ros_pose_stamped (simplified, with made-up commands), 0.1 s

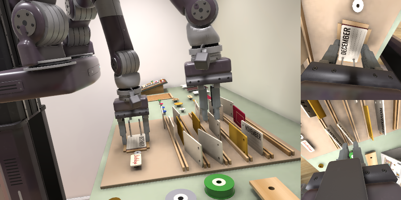R 436 -331 119, 1 0 -100, 98 -20 1, 14. L 254 -181 26, -1 1 -100, -100 3 1, 57. Base. Camera 275 -832 292, 5 97 -23, 99 -9 -12
right_pose: {position: {x: 0.4362, y: -0.3307, z: 0.1187}, orientation: {x: 0.776, y: 0.631, z: 0.006, w: 0.004}}
right_gripper: {position: 0.0144}
left_pose: {position: {x: 0.2543, y: -0.1807, z: 0.0259}, orientation: {x: 0.698, y: -0.716, z: -0.005, w: 0.001}}
left_gripper: {position: 0.0572}
base: {forward: 0.0000, left: 0.0000, turn_left: 0.000}

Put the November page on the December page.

left_pose: {position: {x: 0.2542, y: -0.1804, z: 0.0258}, orientation: {x: 0.698, y: -0.716, z: -0.004, w: 0.001}}
base: {forward: -0.0001, left: 0.0001, turn_left: 0.000}
